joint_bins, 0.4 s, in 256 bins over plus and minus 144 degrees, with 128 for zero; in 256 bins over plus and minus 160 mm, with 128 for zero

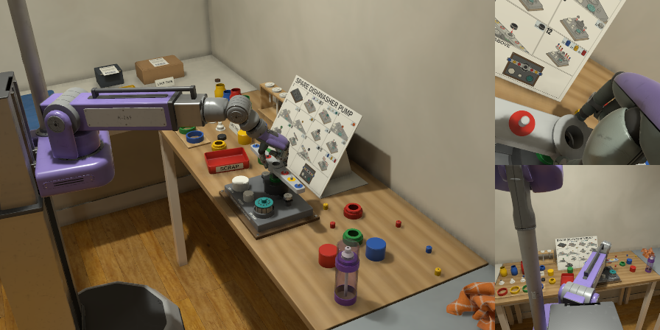R joints 27 93 61 11 -58 -20, 642 -251 989, -1 -1 -100, 99 -17 -1, 22, tips 15 17 122, 16 74 123, 7 32 70, -8 29 64, -17 31 57. Torso joints 662. Base. Camera 177 -1680 1856, 22 84 -50, 96 -28 -5

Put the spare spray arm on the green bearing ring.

128 127 129 128 129 128 17 128 128 128 128 128 128 128 128 128 128 128 128 128 128 128 128 128 128 128
